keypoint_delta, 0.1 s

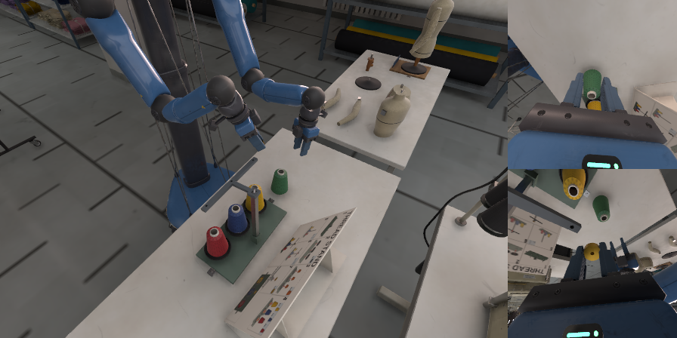R 9 556 626, 45 89 9, -19 0 98, 27. L 174 701 749, -8 100 -4, 47 0 -88, 34. Base. Camera 884, -1 74 68, 100 1 0

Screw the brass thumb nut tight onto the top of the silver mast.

R532483452484508522476509497 L500500500500500500500500500 B500500500
